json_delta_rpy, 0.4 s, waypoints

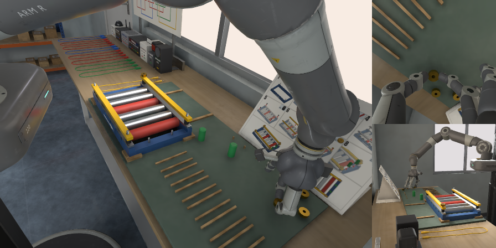R 708 -108 876, 0 0 -100, 51 86 0, 21, tips 0 -25 175, 30 108 169, 0 20 177, -30 105 172. Base. Camera 341 -391 1363, 24 78 -58, 97 -24 8

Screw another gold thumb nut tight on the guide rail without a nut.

{"arm": {"position": {"x": -45.2, "y": 57.4, "z": 37.3}, "rotation": {"roll": 0.4, "pitch": 0.1, "yaw": 9.9}, "grip": 0.04, "thumb": {"thumb_x": 0.0, "thumb_y": 13.5, "thumb_z": -4.8}, "index": {"index_x": 0.0, "index_y": -9.7, "index_z": 5.8}, "middle": {"middle_x": 0.0, "middle_y": -19.7, "middle_z": -7.7}, "ring": {"ring_x": 0.0, "ring_y": 3.2, "ring_z": -2.5}}, "base": {"forward": 0.2, "left": 0.0, "turn_left": 0.0}}
